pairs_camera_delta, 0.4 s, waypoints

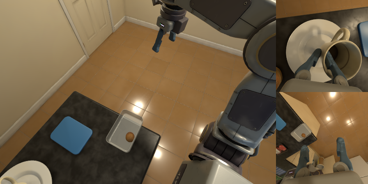R 91 -171 422, -5 49 87, 73 -58 36, 72. L -525 416 444, -22 5 97, 83 -52 21, 4. Base. Camera 1613, 0 -49 -87

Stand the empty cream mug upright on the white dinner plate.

R: position x=+0 y=+0 z=+0 | L: position x=-10 y=+13 z=-1 rotation rx=-0.4 ry=+1.2 rz=-3.8 grip=-3
